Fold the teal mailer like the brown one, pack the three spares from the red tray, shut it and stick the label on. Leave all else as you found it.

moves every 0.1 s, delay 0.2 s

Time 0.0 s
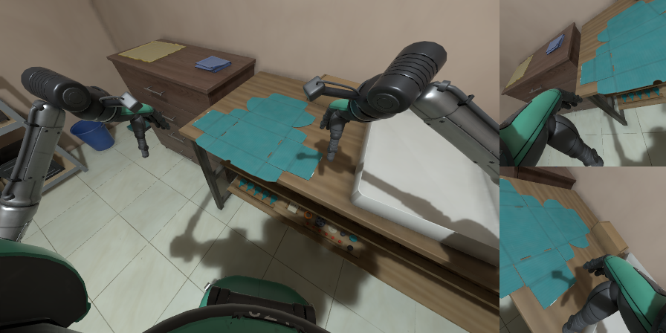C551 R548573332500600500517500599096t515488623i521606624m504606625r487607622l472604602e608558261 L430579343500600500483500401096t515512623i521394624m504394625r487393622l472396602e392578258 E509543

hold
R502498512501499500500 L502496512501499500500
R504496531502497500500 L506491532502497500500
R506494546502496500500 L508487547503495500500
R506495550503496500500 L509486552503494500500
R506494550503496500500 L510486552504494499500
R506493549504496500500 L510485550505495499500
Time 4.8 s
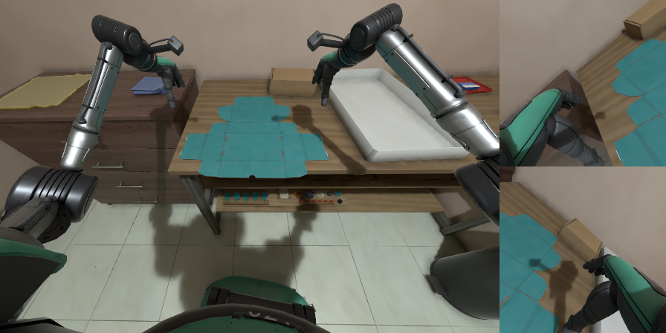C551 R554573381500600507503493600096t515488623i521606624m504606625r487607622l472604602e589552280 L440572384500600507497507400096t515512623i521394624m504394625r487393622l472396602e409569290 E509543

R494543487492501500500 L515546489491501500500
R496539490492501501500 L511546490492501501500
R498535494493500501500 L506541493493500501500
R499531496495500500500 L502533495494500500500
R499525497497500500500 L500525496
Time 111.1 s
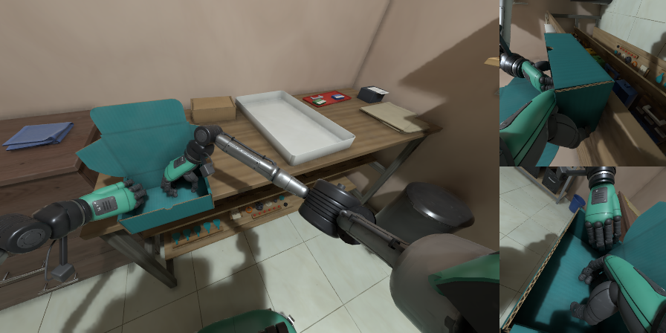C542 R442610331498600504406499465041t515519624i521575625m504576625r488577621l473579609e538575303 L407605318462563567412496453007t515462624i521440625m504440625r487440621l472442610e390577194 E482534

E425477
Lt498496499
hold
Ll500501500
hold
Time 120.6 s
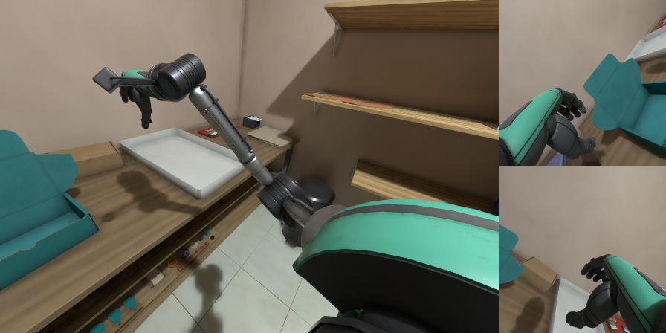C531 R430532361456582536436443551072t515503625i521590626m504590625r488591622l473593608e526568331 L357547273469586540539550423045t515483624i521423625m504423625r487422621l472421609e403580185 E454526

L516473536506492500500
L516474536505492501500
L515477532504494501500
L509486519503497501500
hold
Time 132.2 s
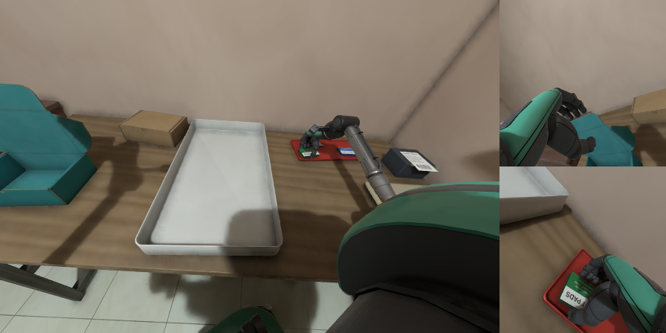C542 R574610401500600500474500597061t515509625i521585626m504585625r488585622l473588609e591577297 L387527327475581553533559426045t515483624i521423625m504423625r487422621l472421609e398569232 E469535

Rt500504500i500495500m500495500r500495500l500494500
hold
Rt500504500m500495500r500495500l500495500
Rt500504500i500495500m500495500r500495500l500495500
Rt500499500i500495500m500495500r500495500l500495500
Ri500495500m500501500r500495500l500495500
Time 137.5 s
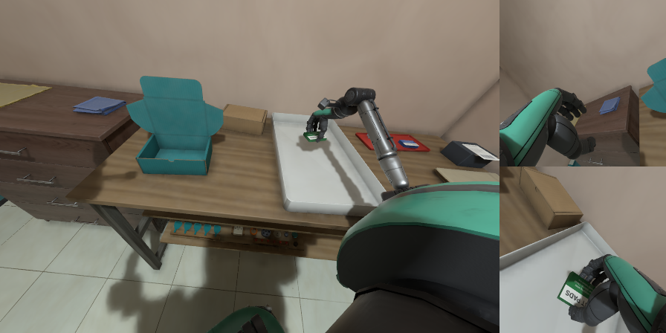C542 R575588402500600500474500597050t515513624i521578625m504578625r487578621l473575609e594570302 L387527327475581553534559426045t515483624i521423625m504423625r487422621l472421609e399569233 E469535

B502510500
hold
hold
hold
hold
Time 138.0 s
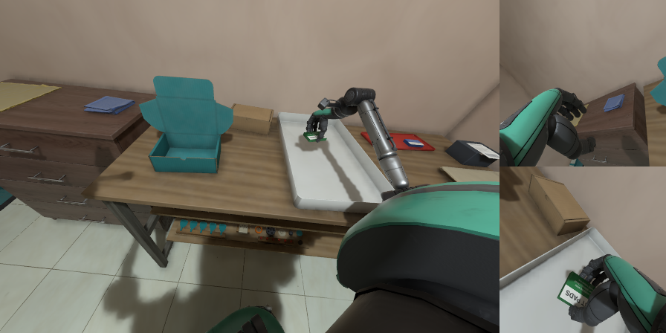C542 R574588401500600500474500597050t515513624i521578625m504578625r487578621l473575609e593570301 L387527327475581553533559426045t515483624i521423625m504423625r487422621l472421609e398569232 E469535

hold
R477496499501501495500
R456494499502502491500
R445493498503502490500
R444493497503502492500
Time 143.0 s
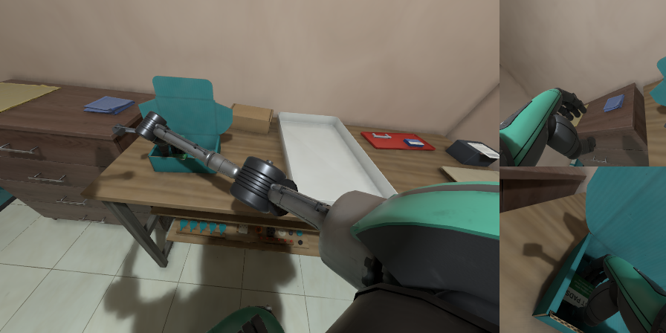C542 R433609378500600500495500600051t515513624i521578626m504579625r488578622l473575609e509565310 L387527327475581553534559426045t515483624i521423625m504423625r487422621l472421609e398569232 E469535

R500498499t500499500i500503500m500503500r500503500l500503500
R500498500t500498500i500503500m500503500r500503500l500504500
Rt500493500i500508500m500508500r500509500l500512500
Rt500492500i500508500m500508500r500509500l500514499
Rt500495500m500507500
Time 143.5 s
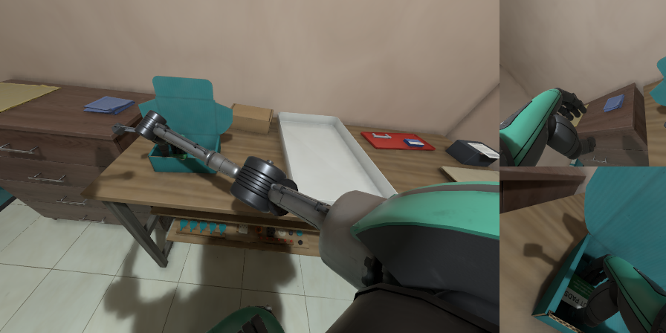C542 R433609378500600500495500600059t515509625i521583626m504583625r488583622l473581609e509565310 L387527327475581553534559426045t515483624i521423625m504423625r487422621l472421609e398569232 E469535

Rr500503500
hold
R500499499
hold
R500498500
R501496500
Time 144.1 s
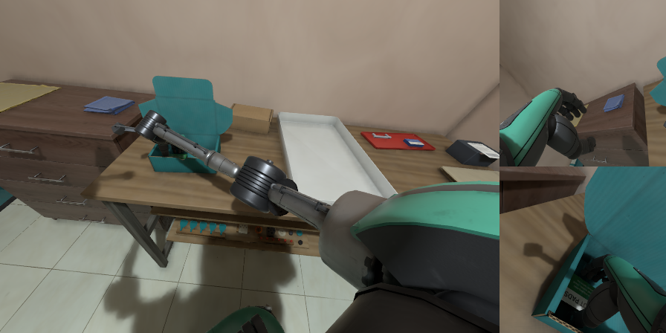C542 R433609377500600500495500600071t515504624i521589626m504590625r488590622l473591608e509565310 L387527327475581553534559426045t515483624i521423625m504423625r487422621l472421609e398569232 E469535

R501487499501500502500
R502477499502500504500
R503465498504500506500
R505459497504500507500
R506462497503500506500e515500509
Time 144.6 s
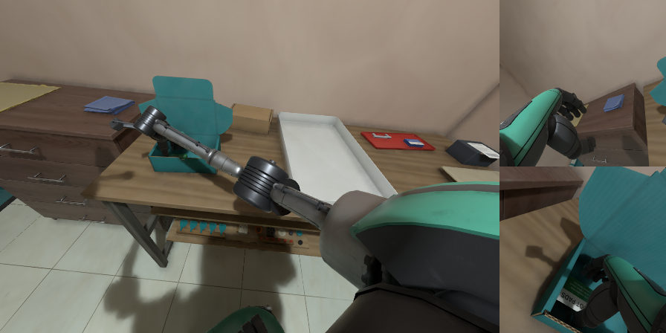C542 R433603377497600501495498600071t515504624i521589626m504590625r488590622l473591608e511565311 L387527327475581553534559426045t515483624i521423625m504423625r487422621l472421609e398569232 E469535

R509470497502499504500
R521481497500499502500
R536490497497499500500
R546496499495498499500
R549498500494497499500
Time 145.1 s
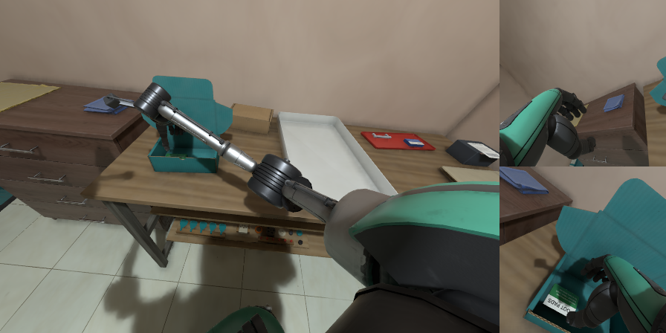C542 R438587376488599506495493600071t515504624i521589626m504590625r488590622l473591608e520567315 L387526327475581553534559426045t515483624i521423625m504423625r487422621l472421609e398569232 E469535

R550499501493497498500
R549499502494498498500
R548499503495498498500
R548499505495497498500e536501502
R547498508496497497500
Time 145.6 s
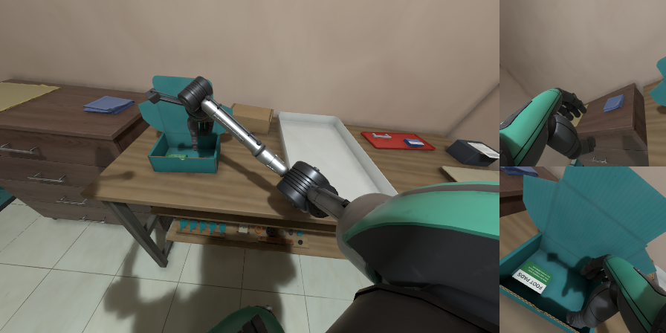C542 R465585376490599496491503600071t515504624i521589626m504590625r488590622l473591608e542574317 L387526327475581553533559426045t515483624i521423625m504423625r487422621l472421609e398569232 E469535

R546497511498498497500
R542497514500498494500
R539497517503497490500
R536497519506497486500
R535497521507497484500
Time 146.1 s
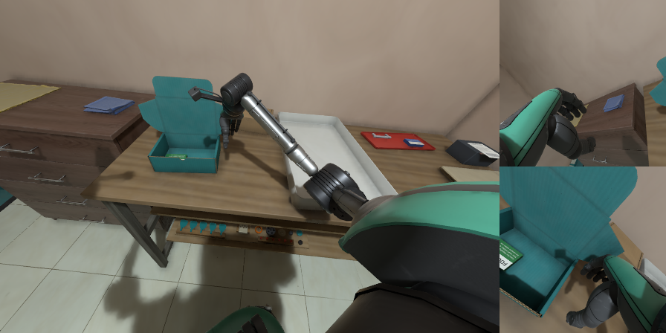C542 R489584381497600492487507599071t515504624i521589626m504590625r488590622l473591608e557572318 L387527327475581553533559426045t515483624i521423625m504423625r487422621l472421609e398569232 E469535

R536497521507498485500
R539497519505499489500
R543497516503500494500
R547497513
R551498510500501502500e537492490
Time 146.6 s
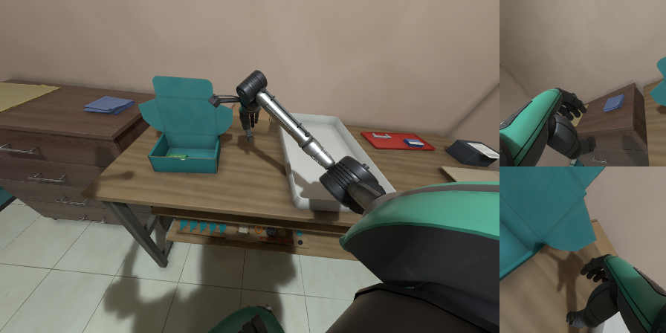C542 R507583391520598502484501599071t515504624i521589626m504590625r488590622l473591608e564568319 L387527327475581553534559426045t515483624i521423625m504423625r487422621l472421609e398569232 E469535

R553498507500502503500
R556497505500503504500
R557498503500504504500
R558499502499504504500
R557499502499503504500
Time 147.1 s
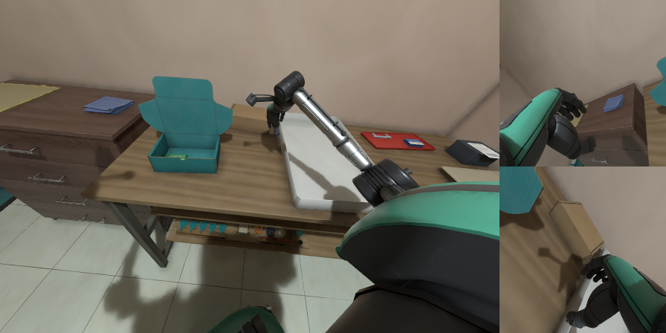C542 R536582396517599503487500599071t515504624i521589626m504590625r488590622l473591608e587563310 L387527327475581553533559426045t515483624i521423625m504423625r487422621l472421609e398569232 E469535

R557498502500503504500
R557498503500503504500
R556499504500503503500
R555500505499503503500
R554500506500503502500
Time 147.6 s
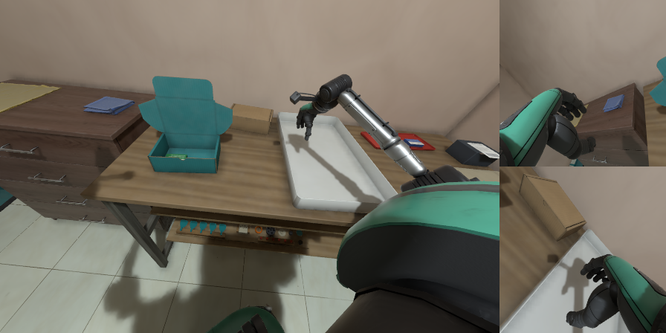C542 R563581397510599502492499600071t515504624i521589626m504590625r488590622l473591608e600558301 L387527327475581553533559426045t515483624i521423625m504423625r487422621l472421609e398569232 E469535

R555501506500503502500
R555502506500502502500
R555502506500502502500
R555502505500503502500
R555502505500503502500
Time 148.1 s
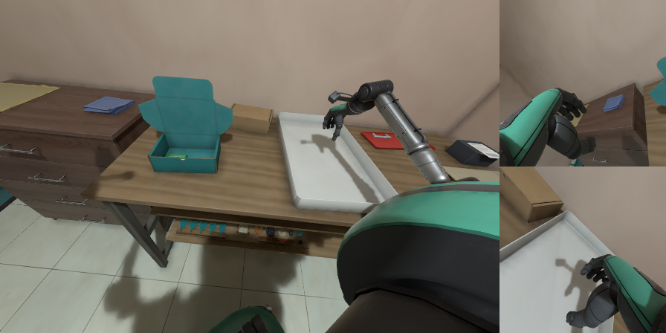C542 R592582400505600501497500600071t515504624i521589626m504590625r488590622l473591608e604559296 L387527327475581553533559426045t515483624i521423625m504423625r487422621l472421609e398569232 E469535

R555503506500502502500
R552503506500502502500
R533502503
R513500501
hold
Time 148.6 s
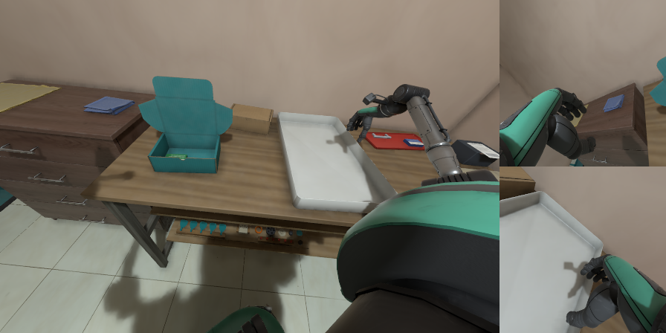C542 R619584402500600500500500600071t515504624i521589626m504590625r488590622l473591608e604554299 L387527327475581553533559426045t515483624i521423625m504423625r487422621l472421609e398569232 E469535

hold
hold
hold
hold
R499500500
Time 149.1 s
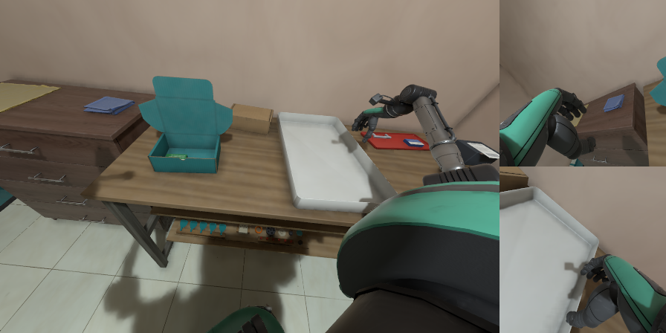C542 R623584403500600500501500600071t515504624i521589626m504590625r488590622l473591608e604553299 L387527327475581553533559426045t515483624i521423625m504423625r487422621l472421609e398569232 E469535

hold
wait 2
B500498500
B499495500
B498489500
B497483500
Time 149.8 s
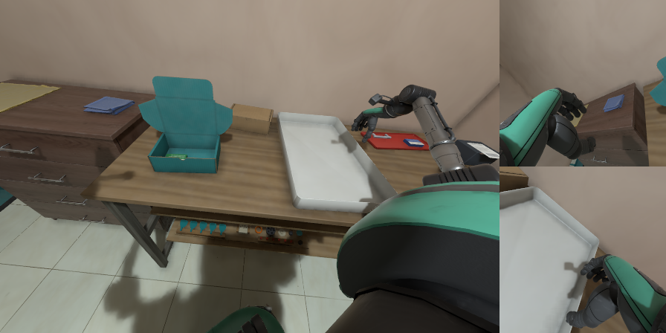C542 R623584403500600500501500600071t515504624i521589626m504590625r488590622l473591608e604553300 L387527327475581553534559426045t515483624i521423625m504423625r487422621l472421609e399569233 E469535

B496477500
B494473499
B493468499
R501500499 B493463499
B493458500
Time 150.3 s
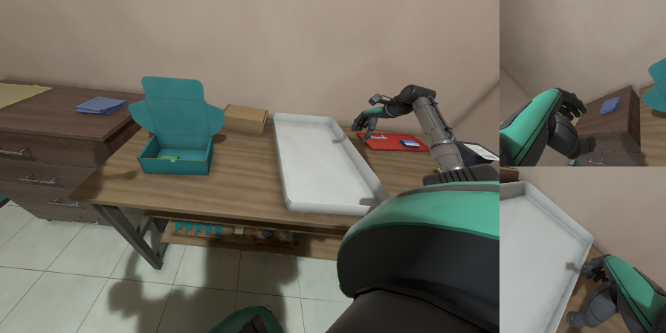C542 R623584403500600500501500600071t515504624i521589626m504590625r488590622l473591608e606553300 L387527327475581553534559426045t515483624i521423625m504423625r487422621l472421609e400569233 E469535

B492455500
B491452500
B490449499
B489447499
B489446499
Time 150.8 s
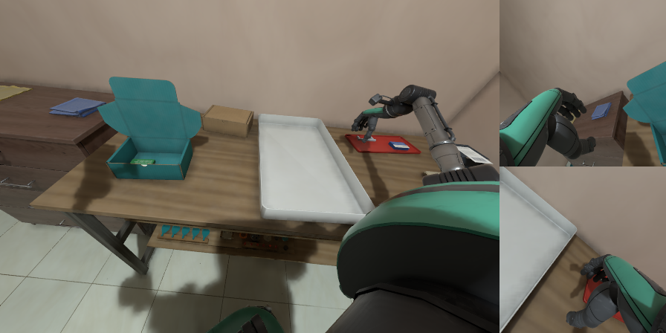C542 R623584403500600500501500600071t515504624i521589626m504590625r488590622l473591608e607553300 L387527327475581553534559426045t515483624i521423625m504423625r487422621l472421609e401569233 E469536

B490445499
B490444499
B490444499
B489446500
B490448500
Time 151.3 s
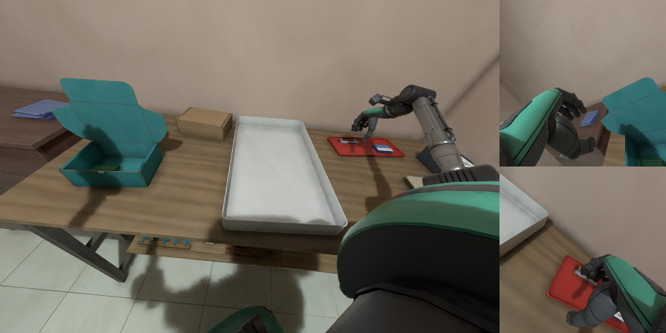C542 R623584403500600500501500600071t515504624i521589626m504590625r488590622l473591608e604553299 L387527327475581553533559426045t515483624i521423625m504423625r487422621l472421609e398569232 E469535

B490450499
B491452499
B492456499
B493460500
B493464499
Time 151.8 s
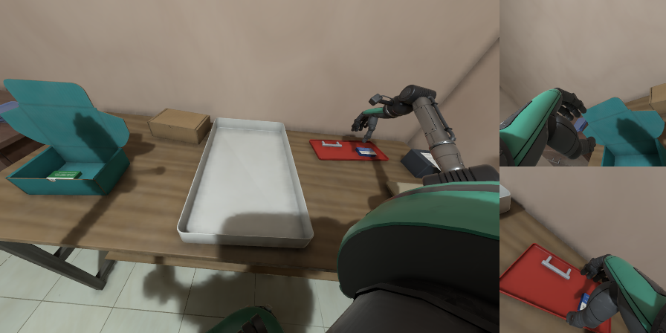C542 R623584403500600500501500600071t515504624i521589626m504590625r488590622l473591608e604553299 L387527327475581553533559426045t515483624i521423625m504423625r487422621l472421609e398569232 E469535

B494469500
B495474500
B496480500
B497485499
B498491499
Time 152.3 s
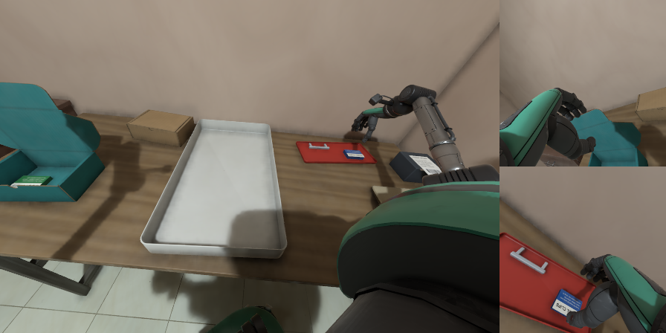C542 R622584403500600500501500600071t515504624i521589626m504590625r488590622l473591608e604553300 L387526327474581553533559426045t515483624i521423625m504423625r487422621l472421609e399569233 E469535

hold
hold
hold
hold
hold
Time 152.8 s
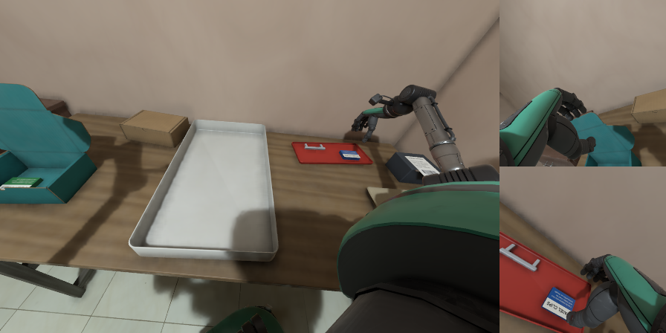C542 R623584403500600500501500600071t515504624i521589626m504590625r488590622l473591608e604553299 L387527327475581553533559426045t515483624i521423625m504423625r487422621l472421609e398569232 E469535

R501502500i500501500m500499500l500499501
R501512498t500501500m500499500r500496500l500497501
R501524497t500505500i500499500
R502531497500501500500t500502500m500498500r500498500l500499500
R503529497t500503500i500496500m500496500r500499500l499501499
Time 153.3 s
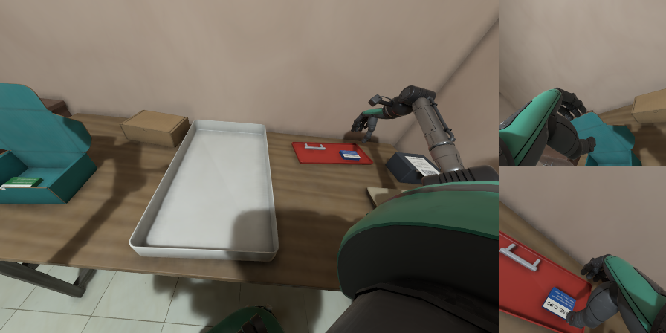C542 R623587402500600500501500600070t515504624i521590626m504589625r488588622l473588609e603556299 L387527327475581553533559426045t515483624i521423625m504423625r487422621l472421609e398569232 E469535

R502518498t500502500i500500499m500499500
R501506499t500507500i500498500m500498500
Rt500501500i500500499
Rt500499500i500498500
hold
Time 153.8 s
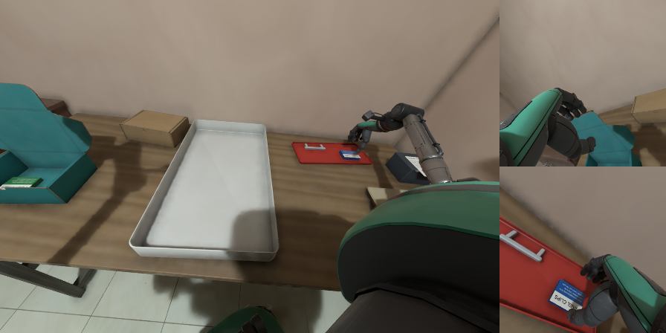C542 R624597401500600500502500600063t515509625i521588625m504587625r488586622l474584610e603560297 L387527327475581553533559426045t515483624i521423625m504423625r487422621l472421609e398569232 E469535

hold
R498510499
R497520498500499500500
R497523498
R498518499
R499514499
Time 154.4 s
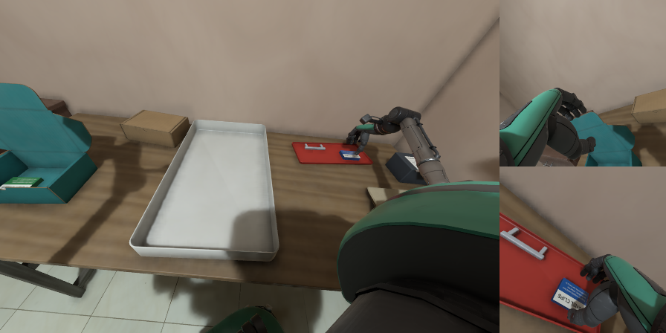C542 R623602401500600500501500600063t515508625i521586625m504586625r488586622l474584610e602563297 L387527327475581553534559426045t515483624i521423625m504423625r487422621l472421609e398569232 E469535

R500512499
R500509500
R500506500
R500503500
hold
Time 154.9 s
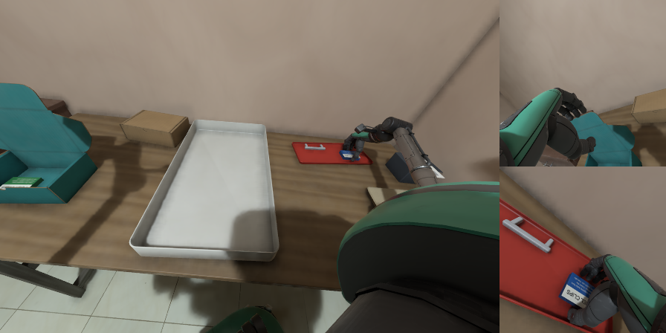C542 R622609401500600500501500600063t515508625i521586625m504586625r488586622l474584610e601565296 L387527327475581553533559426045t515483624i521423625m504423625r487422621l472421609e398569232 E469535

hold
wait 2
Rt500502500i500496500m500497500r500497500
Rt500505500i500494500m500495500r500495500l499501499
Rm500495500r500495500l499501499
Rt500504500i500495500m500495500r500495500l499502499
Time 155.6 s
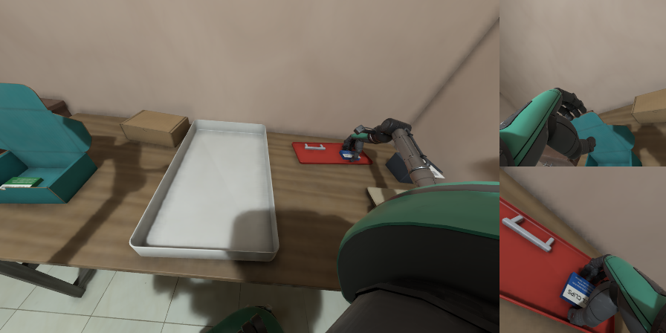C542 R622610400500600500501500600060t515509625i521584625m504584625r488585622l474584610e601565296 L387527327475581553533559426045t515483624i521423625m504423625r487422621l472421609e398569232 E469535

Rt500504500i500495500m500495500r500495500l499503498
Rt500504500i500495500m500495500r500495500l499504498
Rt500504500i500495500m500495500r500495500l499508498
Rt500499500i500501500m500495500r500495500
Rt500505499i500499500m500499499r500495500
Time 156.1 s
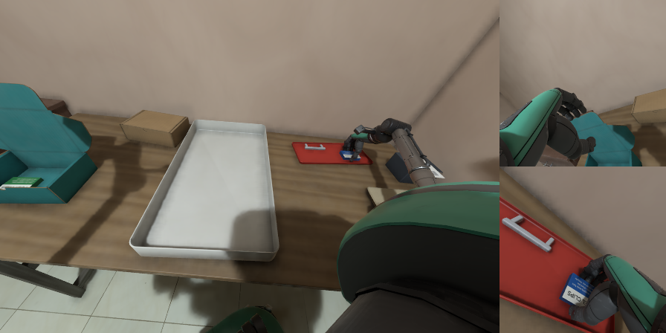C542 R623610400500600500501500600048t515514625i521576625m504577626r488577622l473584611e601565296 L387527327475581553533559426045t515483624i521423625m504423625r487422621l472421609e398569232 E469535

Rt500511499i500497500r500499500
Rt500516498i500494499m500499499r500499500
Rt500514498
Rt500513498i500492499m500495499
Rr500497499
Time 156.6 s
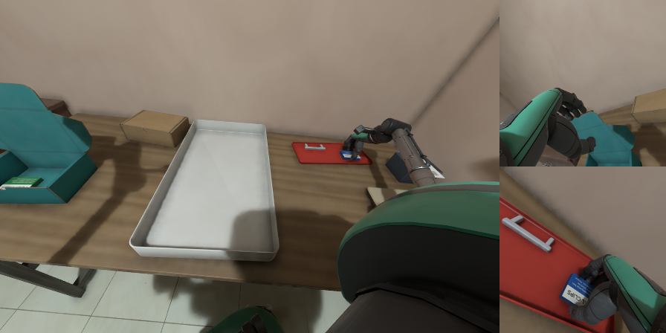C542 R623610400500600500501500600046t516516624i521576625m504577625r487576622l472590609e601565296 L387527327475581553533559426045t515483624i521423625m504423625r487422621l472421609e398569232 E469535

hold
Rt499513498
hold
hold
hold
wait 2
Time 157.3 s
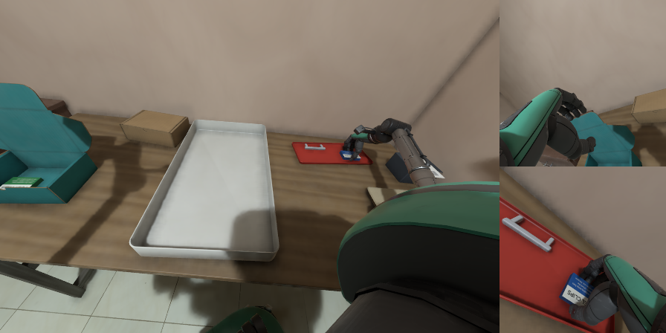C542 R622610400500600500501500600045t515516624i521576625m504576625r487575622l472590609e601565296 L387527327475581553533559426045t515483624i521423625m504423625r487422621l472421609e398569232 E469535

R500498500
R500495500
R500491500
R500488499
R500480499
R500471500
R500459500
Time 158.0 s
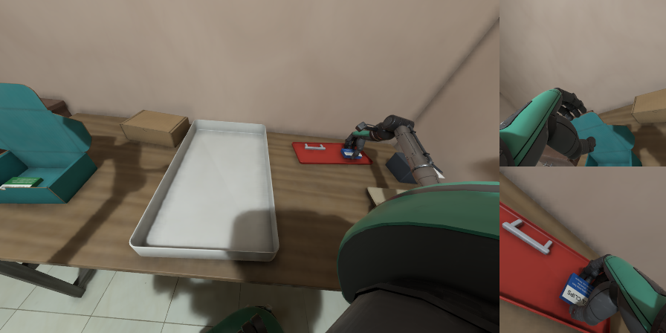C542 R622604400500600500501500600045t515516624i521576625m504576625r487575622l472590609e602563296 L387527327475581553533559426045t515483624i521423625m504423625r487422621l472421609e398569232 E469535

R500453500
R500466499
hold
hold
hold
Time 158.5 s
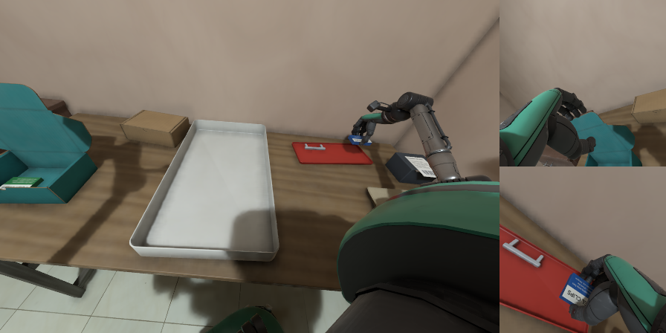C542 R623588400500600500501500600045t515516624i521576625m504576625r487575622l472590609e604557297 L387527327475581553534559426045t515483624i521423625m504423625r487422621l472421609e398569232 E469535

hold
B500501500
B501506500
Rt498513498m501497500r501498500 B503515500
B505526500
R496496499 B508537500
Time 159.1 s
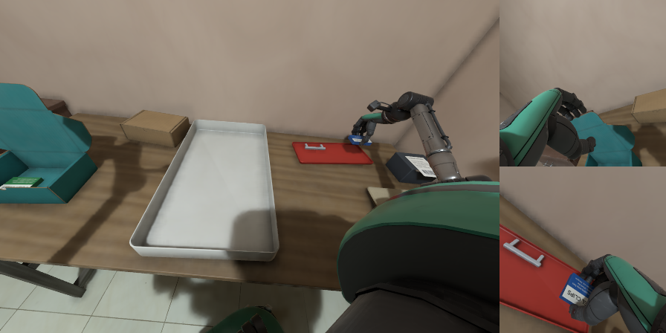C542 R622589400500600500501500600045t515516624i521576625m504576625r487575622l472590609e602557297 L387526327474581553533559426045t515483624i521423625m504423625r487422621l472421609e396569232 E469536

B510546500
B511554500
B512560500
B513565500
B514567500
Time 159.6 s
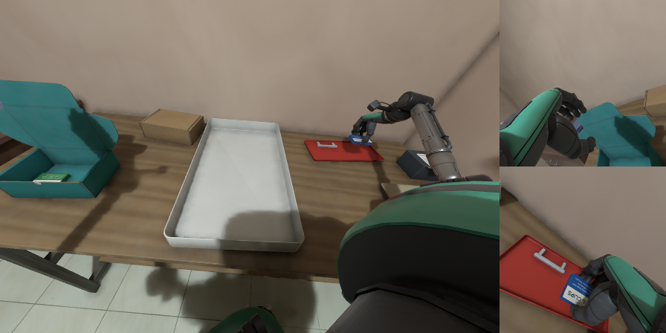C542 R622588400500600500501500600045t514516624i521576625m504576626r488576622l473590609e600557296 L387527327475581553533559426045t515483624i521423625m504423625r487422621l472421609e395569231 E469536

B514568500
Rt501513498i499493499m500496499 B513567500
B513565500
B512560500
B511554500
